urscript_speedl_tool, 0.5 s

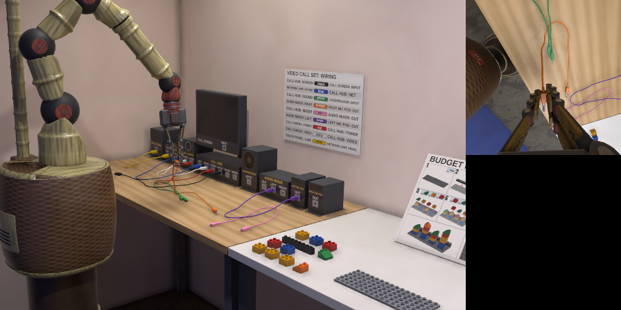R -206 464 2068, 9 98 -19, 96 -3 29, 13. Base. Camera 1451, 0 21 98, 100 0 0

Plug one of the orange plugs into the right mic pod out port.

speedl(in_tool([0.060, -0.009, -0.292, -0.12, 0.01, -0.63]), a=5)
rq_move(255)
set_base([0.000, 0.000, 0.000])
